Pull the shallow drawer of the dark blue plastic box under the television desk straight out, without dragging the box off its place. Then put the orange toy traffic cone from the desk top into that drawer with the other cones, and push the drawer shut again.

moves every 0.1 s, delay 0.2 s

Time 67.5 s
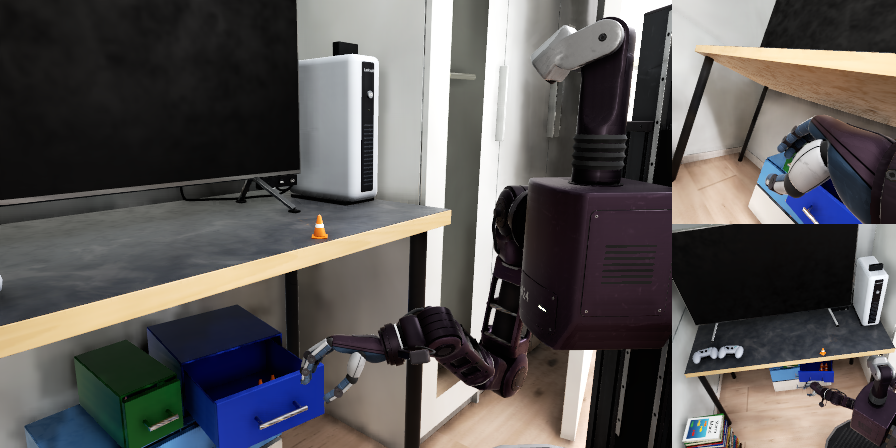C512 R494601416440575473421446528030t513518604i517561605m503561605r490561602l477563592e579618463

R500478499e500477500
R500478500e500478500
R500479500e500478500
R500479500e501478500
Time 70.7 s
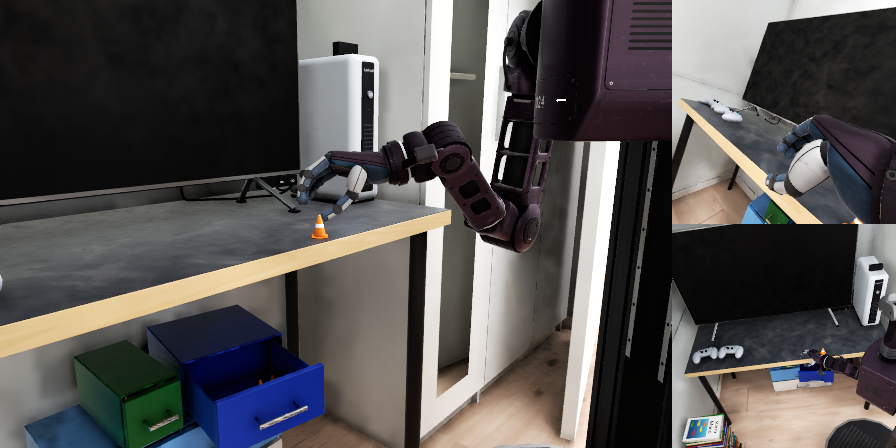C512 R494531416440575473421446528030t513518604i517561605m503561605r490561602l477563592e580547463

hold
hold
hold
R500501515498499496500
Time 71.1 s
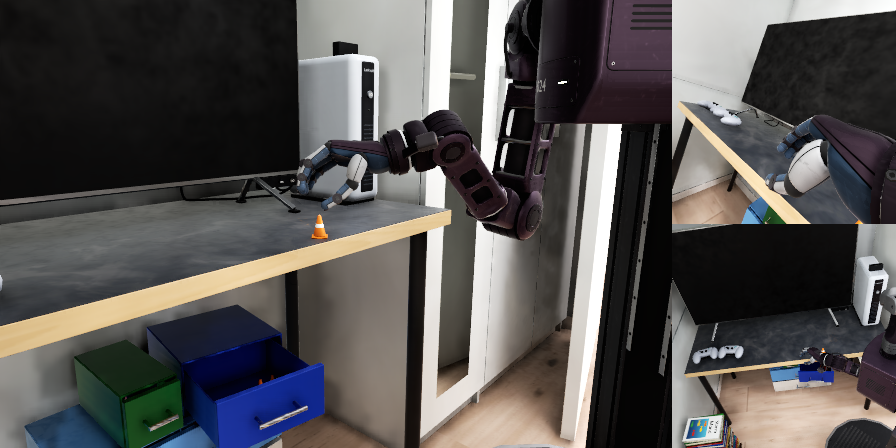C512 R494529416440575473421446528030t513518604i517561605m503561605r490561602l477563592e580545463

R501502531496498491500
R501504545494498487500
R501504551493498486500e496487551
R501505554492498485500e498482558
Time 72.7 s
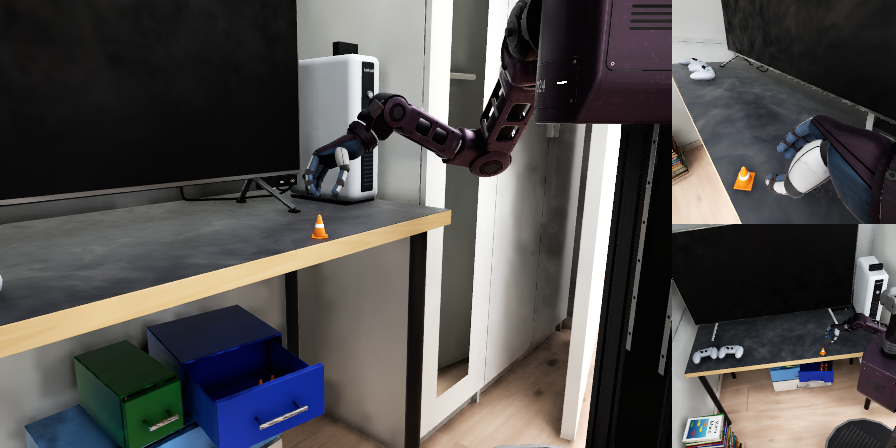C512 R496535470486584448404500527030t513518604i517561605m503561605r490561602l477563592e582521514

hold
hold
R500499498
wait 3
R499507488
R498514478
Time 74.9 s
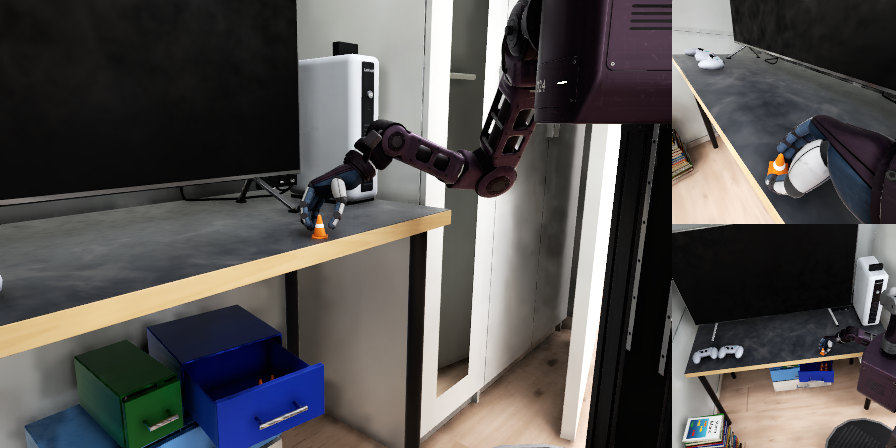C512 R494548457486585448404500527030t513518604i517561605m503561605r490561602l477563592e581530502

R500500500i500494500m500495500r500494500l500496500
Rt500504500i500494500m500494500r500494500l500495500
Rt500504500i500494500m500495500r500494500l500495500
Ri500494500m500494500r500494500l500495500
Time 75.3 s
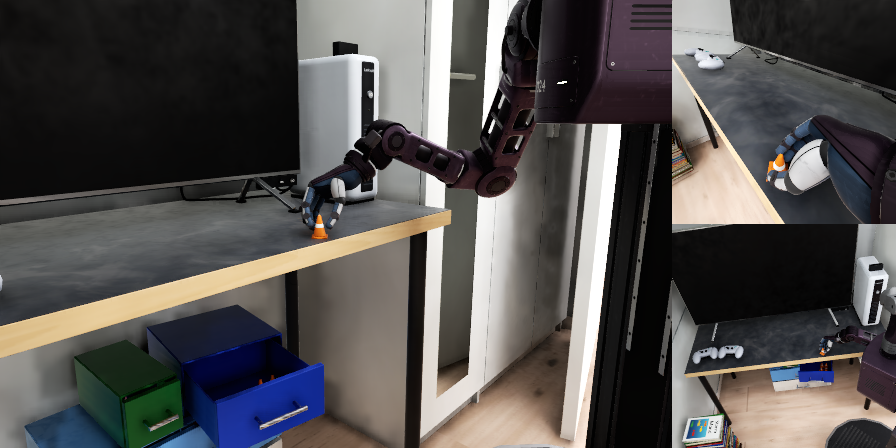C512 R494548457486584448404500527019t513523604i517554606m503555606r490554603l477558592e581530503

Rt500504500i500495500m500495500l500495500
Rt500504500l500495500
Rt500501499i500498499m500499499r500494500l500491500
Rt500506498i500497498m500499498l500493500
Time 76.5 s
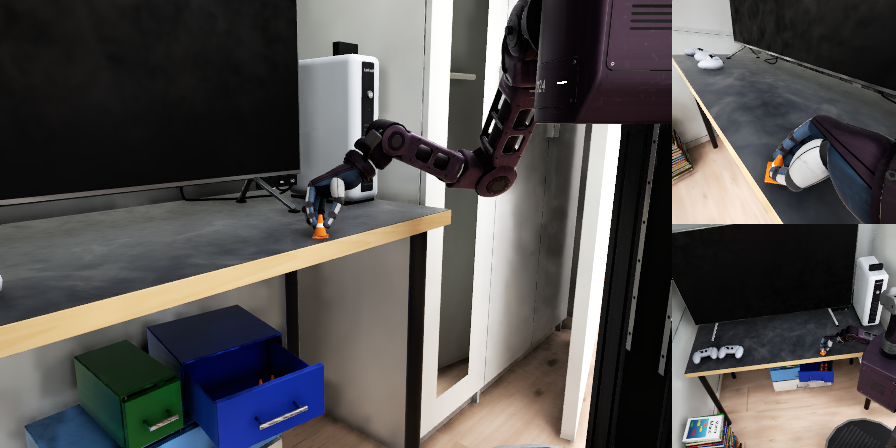C512 R494548457486585449404500527008t513527604i518548605m503549605r490543603l477544592e581530503

Ri500497499m500498499
hold
R500497499
R500490499
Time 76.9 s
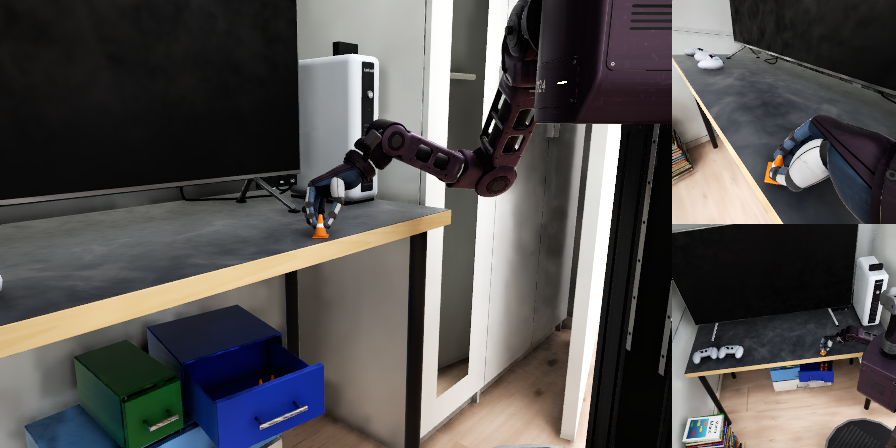C512 R494548457486585449404500527009t513527604i517548605m503548605r490543603l477544592e581530503

R501483498
R502478497e490492510
R503478496e489488514
R503482496e491488513
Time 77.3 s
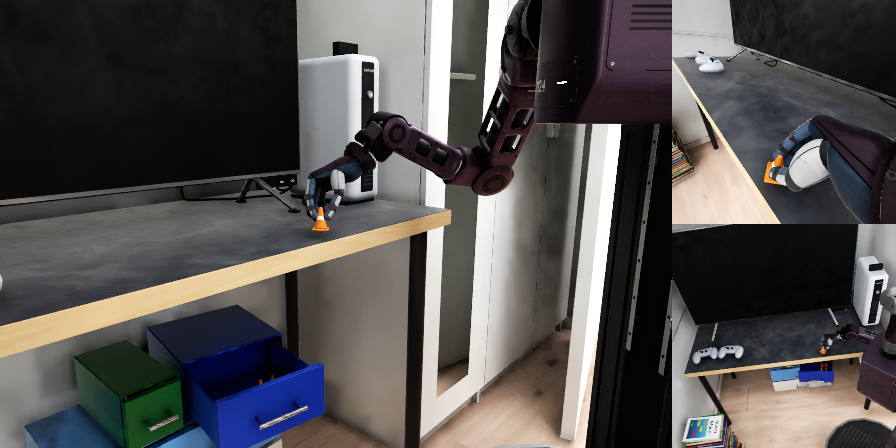C512 R495542456486585449404500527009t513527604i518548605m503548605r490543603l477544592e579529504

R503489497e495491508
hold
hold
R500500499
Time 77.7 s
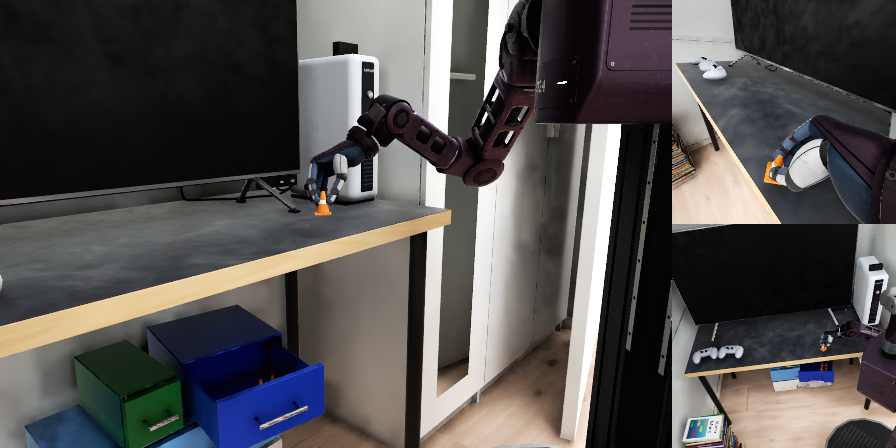C512 R496537456486585449404500527009t513527604i518548605m503548605r490543603l477544592e576525508

hold
R501500497
R506500485497500503500
R512501472494499507500
R518503459491499511500
R522504452490499512500
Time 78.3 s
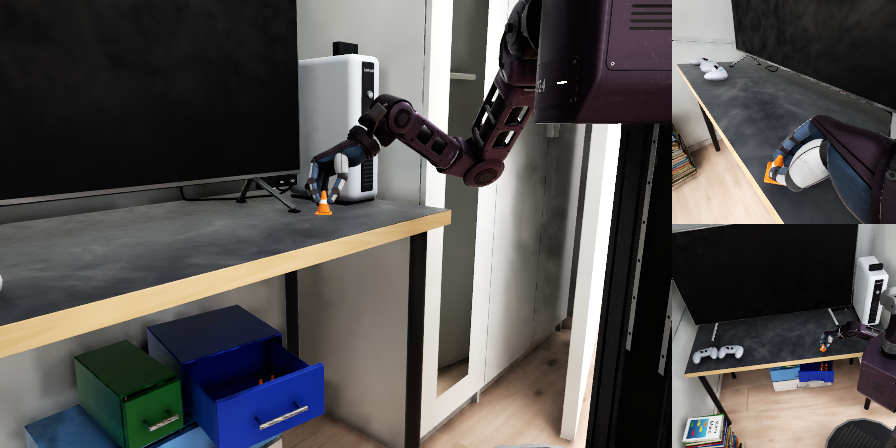C512 R497537452484583446404499527009t513527604i518548605m503548605r490543603l477544592e579528505

R522504451489500512500
R519503457490500511500
R515502465492499509500
R511502473494499507500
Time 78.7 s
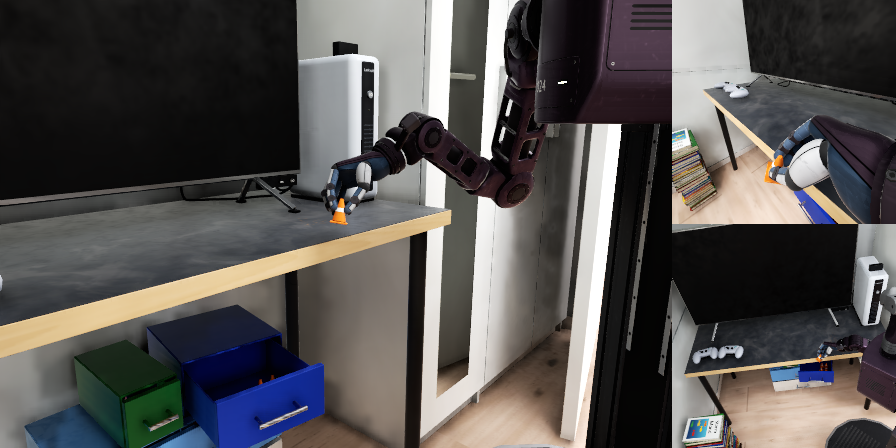C512 R505538434472571435405487527009t513527604i518548605m503548605r490543603l477544592e593538490

R506502484
R502501493
hold
R500500500500500500500t501505499m501499500
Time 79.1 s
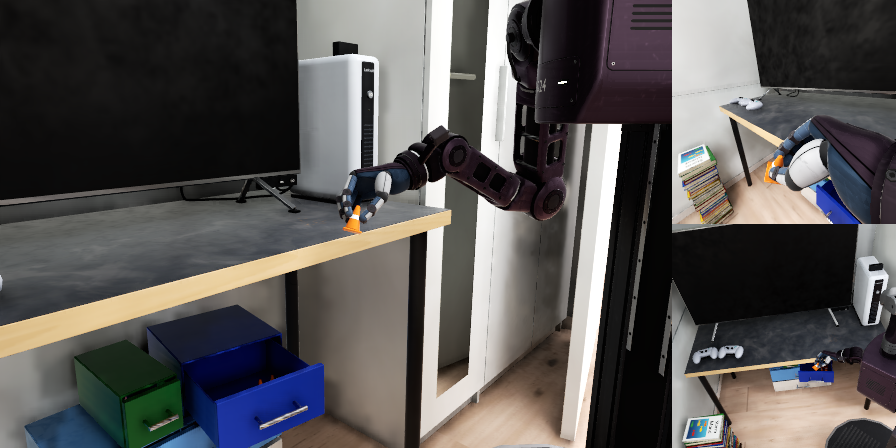C512 R509538425467564430406481528009t513527604i518548605m503548605r490543603l477544592e599539483

hold
hold
R499501499
R499504499e499504502
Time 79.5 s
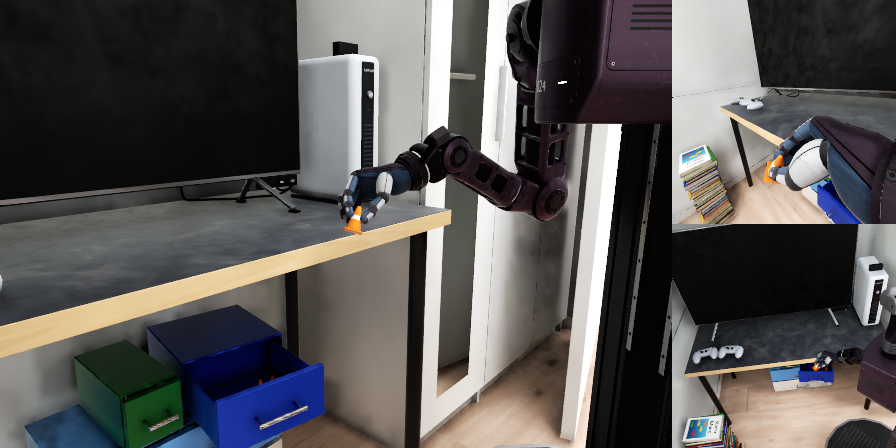C512 R509538425467564430406481528009t513527605i518548605m504549606r490543603l477544592e599539483

R500508499e499508502
R500513500e499514502
R500517499e500518501
R499522499e500521500
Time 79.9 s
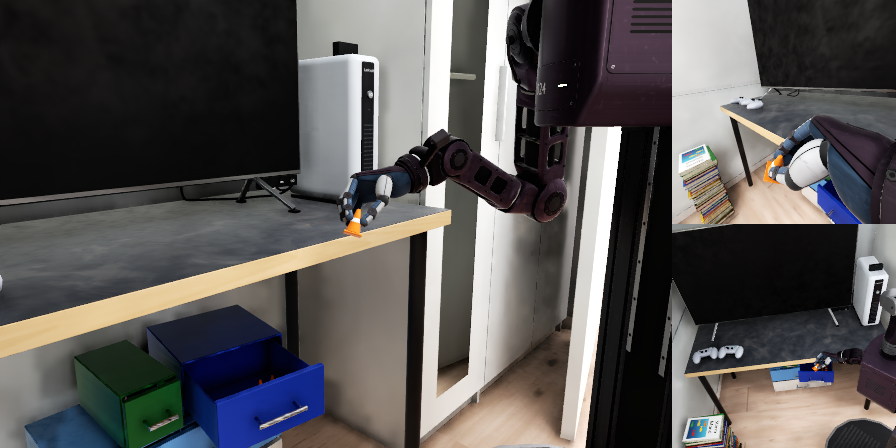C512 R509540425467564430406481528009t513527605i518548605m504549606r490543603l477544592e599542484

R499525499e501522500
R500528500e502522500
R500526499e502522500
R500523499e501522500
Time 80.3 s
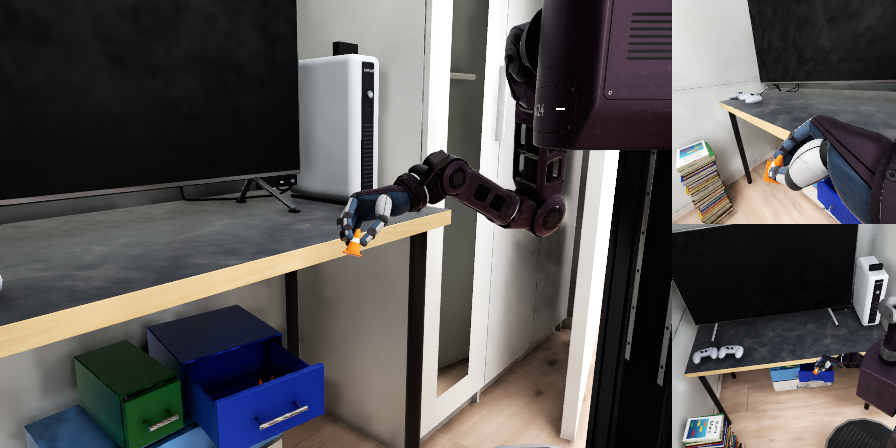C512 R509550425467564430406481528009t513527605i518548605m504549606r490543603l477544592e599551484

R500522499e500522500
R500522500e500522501
R500523499e500522501
R500522499e500522500
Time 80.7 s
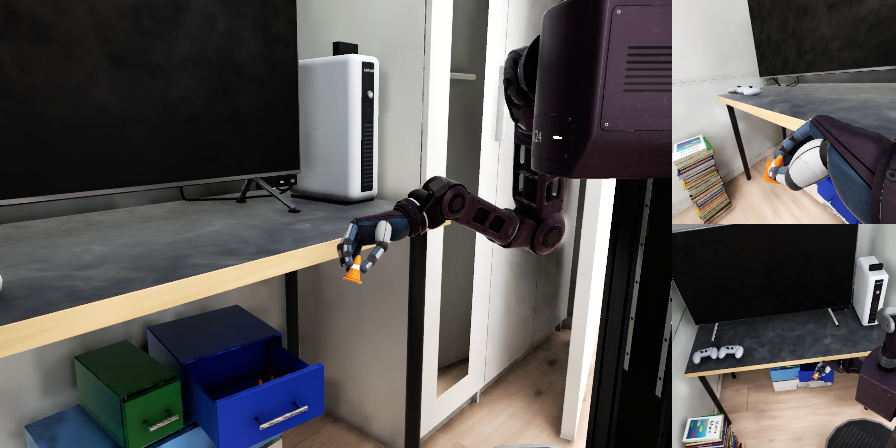C512 R509559425467564430406481528009t513527605i518548605m504549606r490543603l477544592e600560484

R500522499e500522500
R500521500e500522500
R499521500e499523500
R499522499e500523500
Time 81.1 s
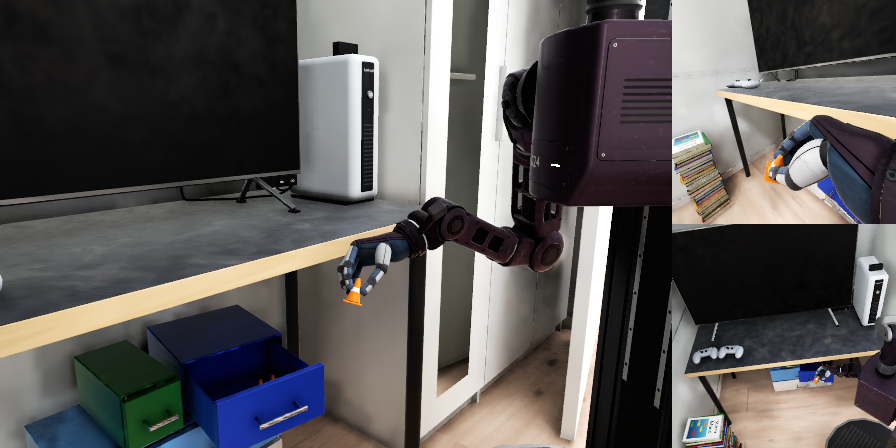C512 R509568425467564430406481528009t513527605i518548605m504549606r490543603l477544592e600569484

R500522499e500522500
R500524499e501522501
R500522499e500522501
R500521499e499522500
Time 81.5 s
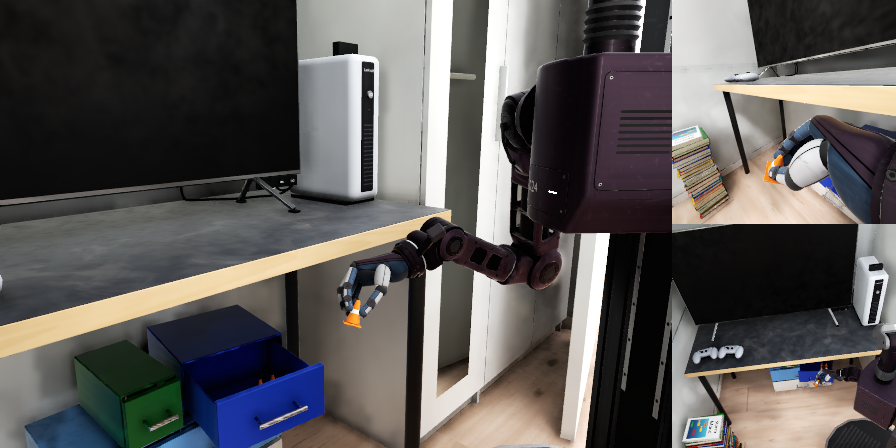C512 R509577425467564430406481528009t513527605i518548605m504549606r490543603l477544592e600578484

R500521500e500522500
R500523500e500522500
R500524499e500522500
R500523499e500522500
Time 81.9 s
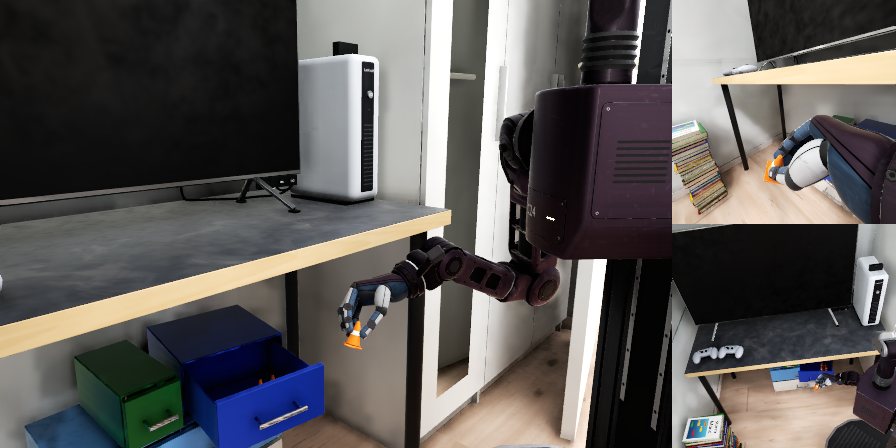C512 R509586425467564430406481528009t513527605i518548605m504549606r490543603l477544592e600586484

R499521499e499522500
R499520500e499522500
R500520500e499522500
R500523500e500522501
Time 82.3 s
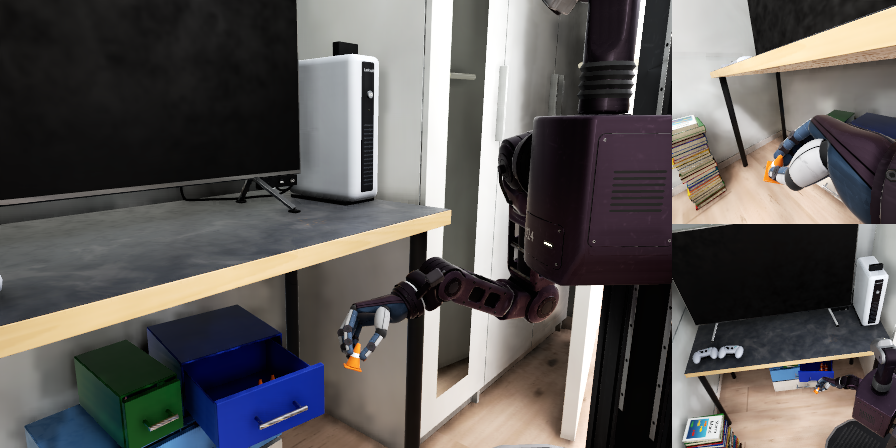C512 R509595425467564430406481528009t513527605i518548605m504549606r490543603l477544592e599595484

R500524499e500523501
R500522499e500523500
R500519499e499523500
R500515500e497522500
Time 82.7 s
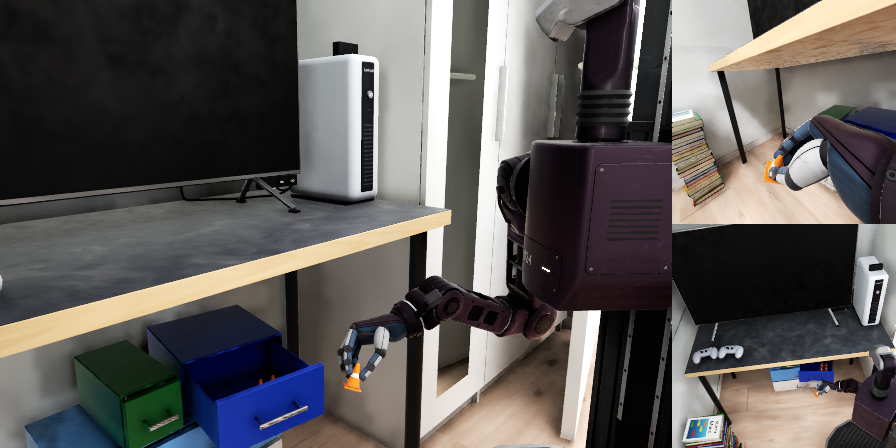C512 R509604425467564430406481528009t513527605i518548605m504549606r490543603l477544592e599605484

R500511500e498516501
R499506499
R499502499
hold
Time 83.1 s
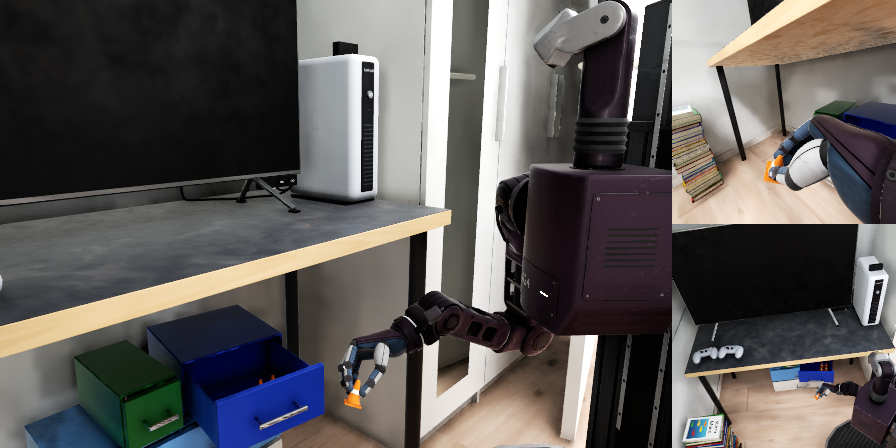C512 R509610425467564430406481528009t513527605i518548605m504549606r490543603l477544592e599611484

hold
hold
R496502512500505499500
R491503526500510497500
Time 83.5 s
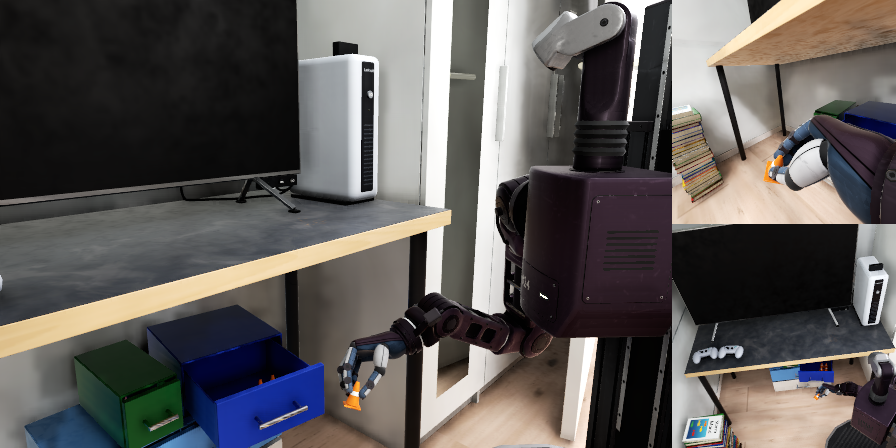C512 R509610425467564430406481528009t513527605i518548605m504549606r490543603l477544592e599611484

R486504539500514495500
R483505546500517494500
R481505550500518494500
R481505550500519494500t501506498m500498499e492501503
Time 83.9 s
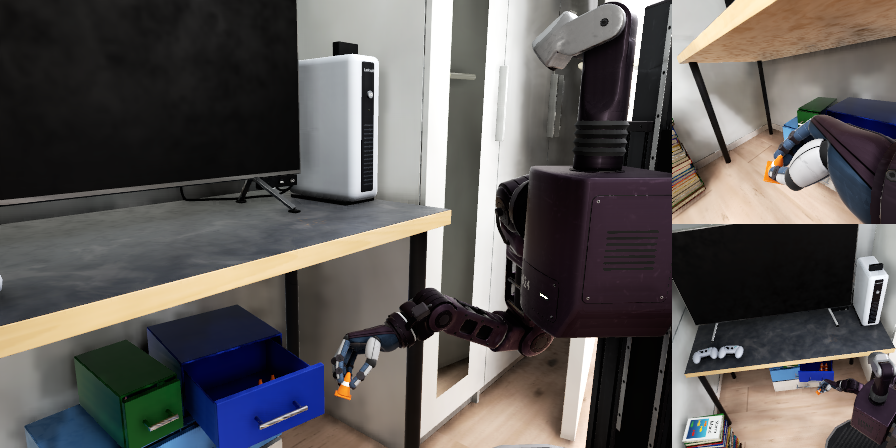C512 R504611439459566437411487544009t513527605i518548605m504549606r490543603l477544592e599610485

R481505550501519494500t501507498
R481505551501519494500t501508498i500495499m500497499r500498500l500499500
R481505551501519494500
R481505550500519494500
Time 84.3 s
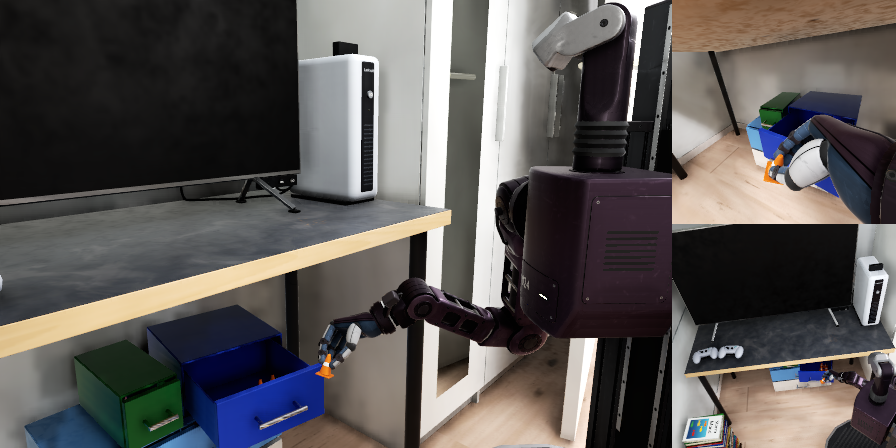C512 R495613460450570448424493565008t513528604i518549606m504549606r490543603l477544592e595611486

R482504546500518495500e480501502
R483503541500516495500
R486503535501513496500
R489502528501511497500t500506498
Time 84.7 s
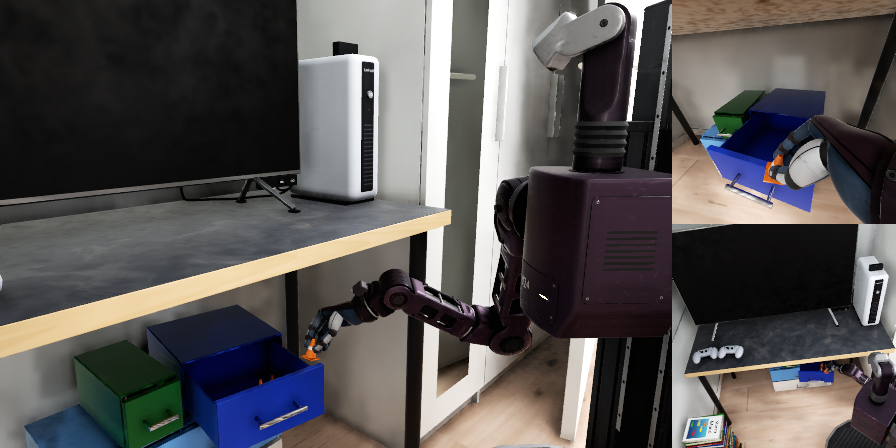C512 R488615479444573461442499581008t513528604i518548606m504548606r490541603l477543592e587611487

R494501517501507498500i499496498
R497500508t500505498
R499501502i499496499
Rm500498499
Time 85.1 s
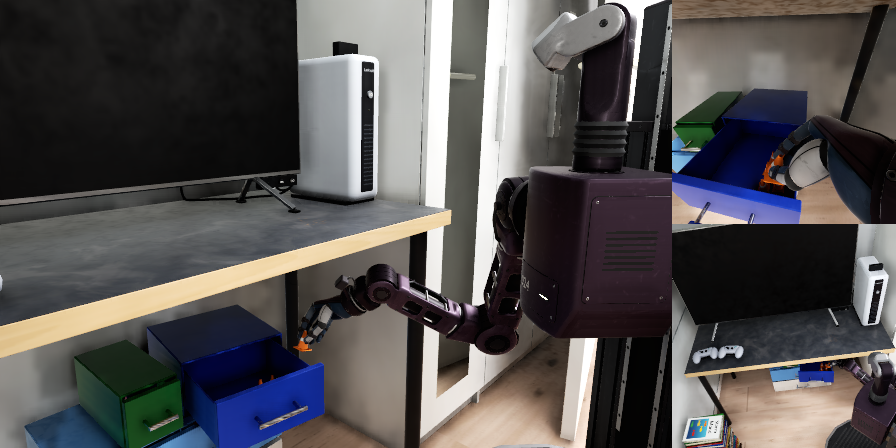C512 R484616487443575467450500587008t513527604i518548606m504548606r490541603l477543592e583611487

R500500499
hold
hold
R485506499501499499500
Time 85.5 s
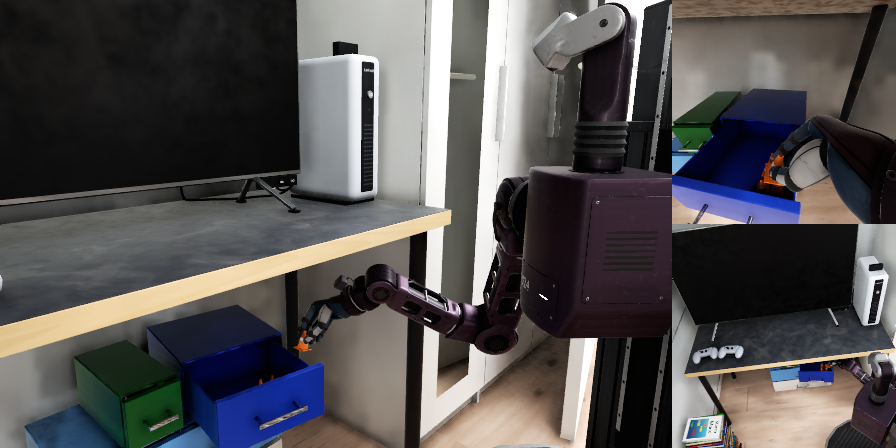C512 R484616487443575468450500587008t513527604i517548606m503548605r490541603l477543592e583611487

R469511499501499498500
R457515499502498497500
R455516498502497496500
R455518498502497496500t500507498i500495498e459491498
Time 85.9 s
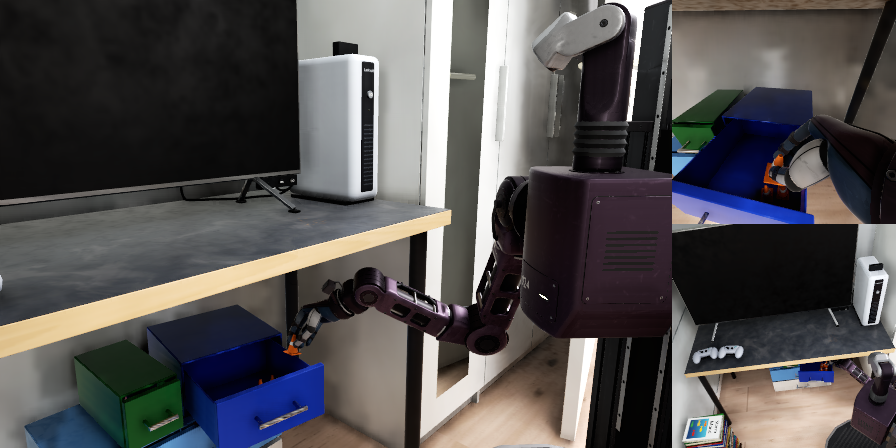C512 R474620487445577468449500586008t513527604i517548606m503548605r490541603l477543592e574611486

R456520499502498497500t500508498
R459523500502498497500
R464526499502498497500
R471527499503498497500
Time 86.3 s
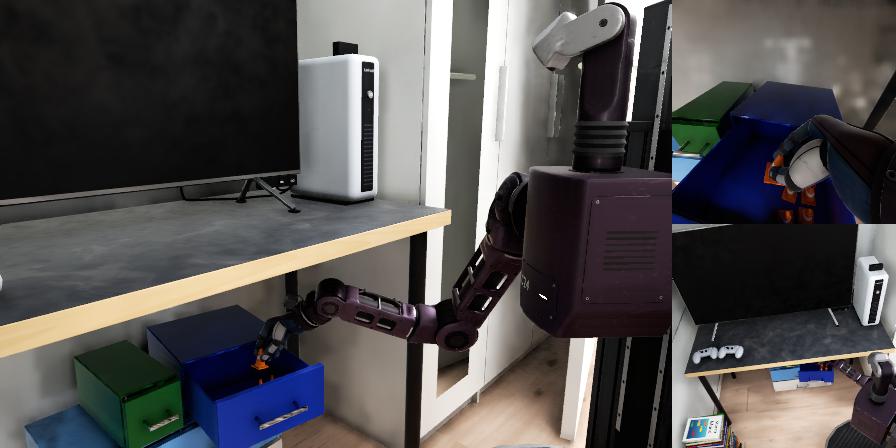C512 R457628486451581468446500584008t513528604i518548606m503548606r490541603l477543592e558607483

R476528499503498497500
R480528500502499497500
R484526502501499498500
R489524503501499499500
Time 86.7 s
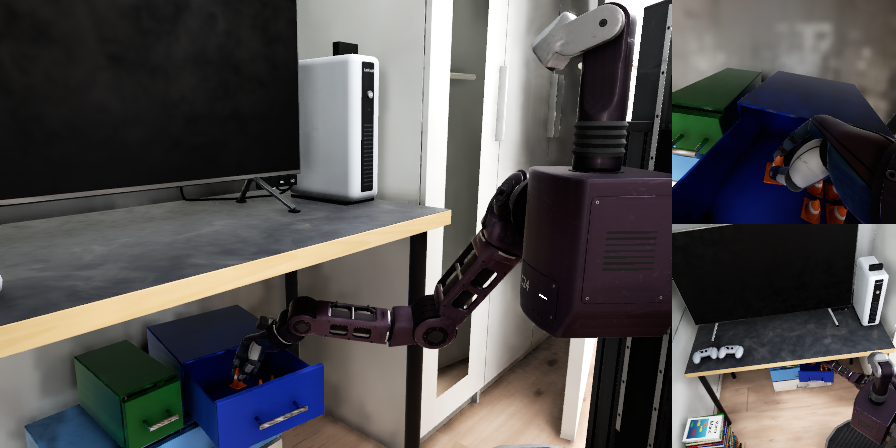C512 R446640486455584469444500583008t513528604i518548606m503548606r490541603l477543592e548603479

R493522503
R495518503
R496514504t501505499i500496499
R498511503
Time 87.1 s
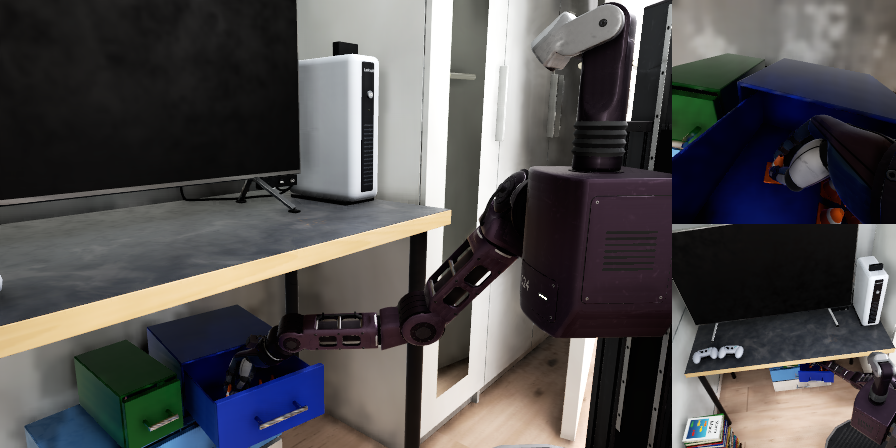C512 R443649487456585469443500582008t513528604i518548606m503548606r490541603l477543592e542601477

R499508502
R499504501
R500502500
Rt500507498
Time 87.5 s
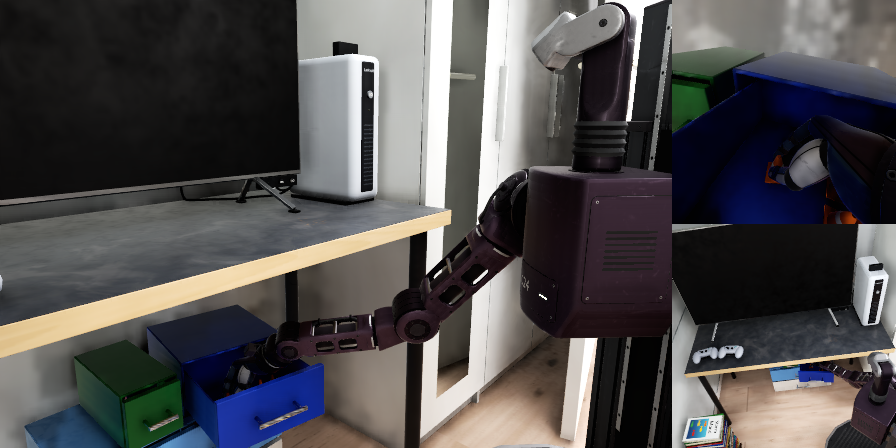C512 R442652488456584470443500582008t514527605i518548606m503548605r490541603l477543592e540599476

Rt500508498i499496498
Ri499495498
Rt500504499i500498499m500499500
Rt500499500i501500500m500499500
Rt500498500i500502500m500502500r500502500l500502500
Rt500496500i500504500m500505500r500505500l500505500
Rt500493500i500510500m500509500r500511500l500514500
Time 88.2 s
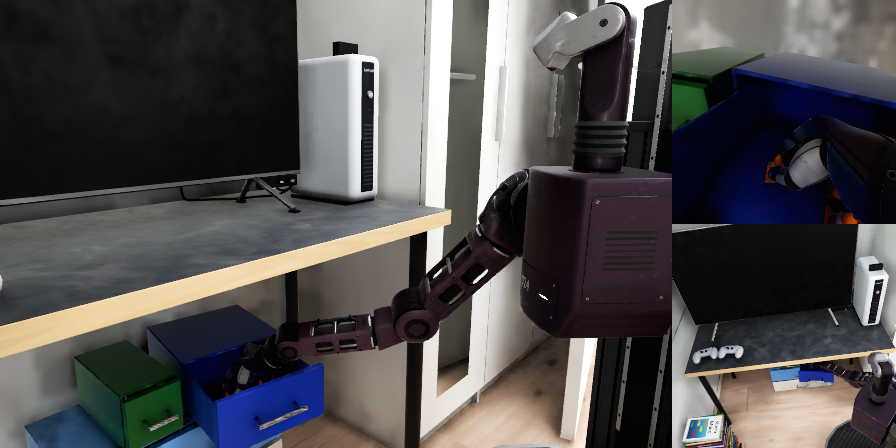C512 R442652488456585470443500582011t514525605i518549606m503549605r490542603l477544592e540599476

Rt499494500i500509500r500514500
Rt499499500i500505500m500504500
Rr500507500l500505500
R501492499
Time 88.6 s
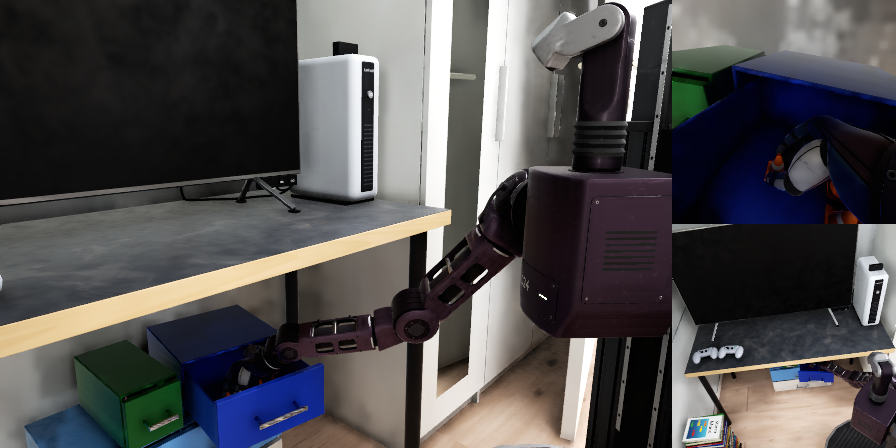C512 R442653488456585470443500582025t513520605i518558606m503557606r490555603l477556592e540599476

R503480498501501500500
R505469491502504499500
R507461480503509499500e509509490
R509459471504514500500e507509481
